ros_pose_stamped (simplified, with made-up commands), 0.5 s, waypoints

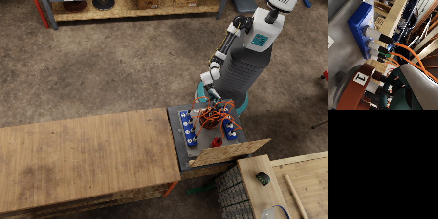R 709 -179 984, 95 0 -31, 0 100 0, 2, tips 17 36 105, 18 61 107, 7 45 63, -10 43 56, -22 42 51. Base. Camera 1536 -374 2387, -45 -6 -89, -32 94 10
pose: {position: {x: 0.7092, y: -0.1787, z: 0.9836}, orientation: {x: 0.000, y: 0.809, z: -0.001, w: 0.588}}
gripper: {position: 0.0017}
thumb: {thumb_x: 0.0175, thumb_y: 0.0362, thumb_z: 0.1047}
index: {index_x: 0.0185, index_y: 0.0607, index_z: 0.1071}
middle: {middle_x: 0.0067, middle_y: 0.0452, middle_z: 0.0631}
ring: {ring_x: -0.0099, ring_y: 0.0434, ring_z: 0.0556}
little: {little_x: -0.0218, little_y: 0.0416, little_z: 0.0506}
base: {forward: 0.0000, left: 0.0000, turn_left: 0.000}

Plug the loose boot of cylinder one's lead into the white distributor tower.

pose: {position: {x: 0.7089, y: -0.1790, z: 0.9874}, orientation: {x: -0.001, y: 0.804, z: -0.001, w: 0.595}}
gripper: {position: 0.0000}
thumb: {thumb_x: 0.0189, thumb_y: 0.0512, thumb_z: 0.0957}
index: {index_x: 0.0215, index_y: 0.0427, index_z: 0.0971}
middle: {middle_x: 0.0067, middle_y: 0.0448, middle_z: 0.0633}
ring: {ring_x: -0.0101, ring_y: 0.0428, ring_z: 0.0558}
little: {little_x: -0.0215, little_y: 0.0416, little_z: 0.0506}
base: {forward: 0.0000, left: 0.0001, turn_left: 0.000}
